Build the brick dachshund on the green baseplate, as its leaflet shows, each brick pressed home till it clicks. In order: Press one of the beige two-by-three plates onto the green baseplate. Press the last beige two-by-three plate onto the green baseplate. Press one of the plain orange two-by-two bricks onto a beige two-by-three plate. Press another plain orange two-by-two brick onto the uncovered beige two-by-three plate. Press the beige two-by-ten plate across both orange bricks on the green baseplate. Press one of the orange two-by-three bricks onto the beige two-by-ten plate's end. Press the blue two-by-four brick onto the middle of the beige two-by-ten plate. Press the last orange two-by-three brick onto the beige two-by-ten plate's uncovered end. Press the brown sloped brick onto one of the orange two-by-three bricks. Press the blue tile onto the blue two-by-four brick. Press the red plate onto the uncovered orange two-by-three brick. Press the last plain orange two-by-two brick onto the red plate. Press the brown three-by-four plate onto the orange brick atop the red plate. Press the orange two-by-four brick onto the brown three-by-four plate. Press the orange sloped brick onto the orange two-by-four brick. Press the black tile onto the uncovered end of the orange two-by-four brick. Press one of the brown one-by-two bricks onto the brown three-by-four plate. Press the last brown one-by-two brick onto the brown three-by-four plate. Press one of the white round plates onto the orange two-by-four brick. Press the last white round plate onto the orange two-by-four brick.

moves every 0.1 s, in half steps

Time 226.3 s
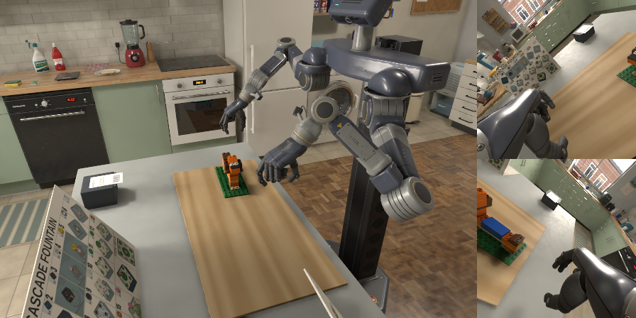C528 R493641581500600500402500478051t515514624i524580626m506579625r490540566l479539559e557571654 L525623444500600500598500522039t515490616i515416617m506457575r490460566l479461560e602620415

done
